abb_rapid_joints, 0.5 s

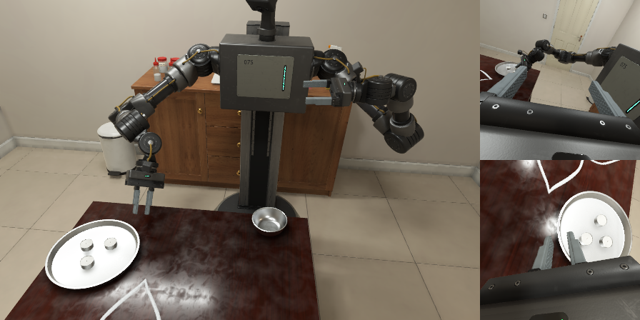R joints 49 44 -39 100 -74 -49 -101, 641 -349 836, 64 -2 -77, 43 -82 37, 25. L joints 44 43 -2 134 -61 29 -81, 388 143 1152, -1 -100 -7, -100 0 7, 110. Torso joints 659. Camera 1342 17 1506, -83 -7 -55, -10 100 2
T_ROB_R: MoveAbsJ [49.1,44.4,-39.1,99.9,-74.2,-49.3,-101.3], vmax, fine, tool0;
T_ROB_R: g_MoveTo 25.4;
T_ROB_L: MoveAbsJ [44.2,43.0,-1.7,134.1,-60.7,29.2,-81.5], vmax, fine, tool0;
T_ROB_L: g_MoveTo 110.0;
Set_torso [659.3];

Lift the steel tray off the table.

T_ROB_R: MoveAbsJ [50.3,40.8,-45.0,91.8,-69.7,-53.5,-103.4], vmax, fine, tool0;
T_ROB_L: MoveAbsJ [44.2,43.0,-1.7,134.0,-60.7,29.3,-81.5], vmax, fine, tool0;
